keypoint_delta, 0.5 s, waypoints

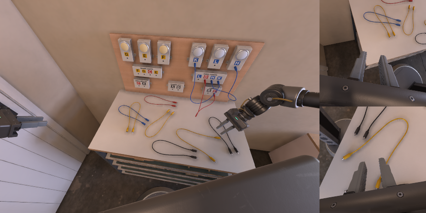R 338 596 329, -56 81 -17, -39 -8 92, 25. L -477 408 265, 39 74 54, 82 0 -58, 25. Base. Head -13 50. Camera 746, 0 77 64, 100 0 0

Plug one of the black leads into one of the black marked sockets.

R514553502600499440551502389 L500501501499499500499499500 B500500500
